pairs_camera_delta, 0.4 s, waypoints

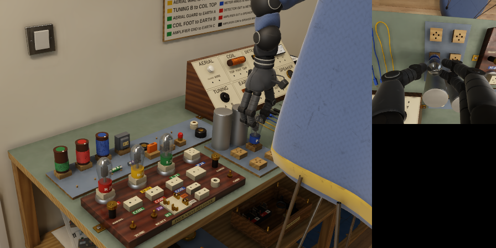R 222 -12 1306, -4 89 44, -73 28 -62, 30, tips 0 -28 176, 15 27 178, -15 24 178. Base. Camera 670, 4 -89 -44

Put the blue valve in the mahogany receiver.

position x=+1 y=-15 z=-7 rotation rx=+0.0 ry=+0.0 rz=+0.0 grip=-15 thumb thumb_x=+0 thumb_y=+9 thumb_z=-2 index index_x=+0 index_y=-6 index_z=-2 middle middle_x=+0 middle_y=-5 middle_z=-2 | base forward=+0 left=+0 turn_left=+0.0
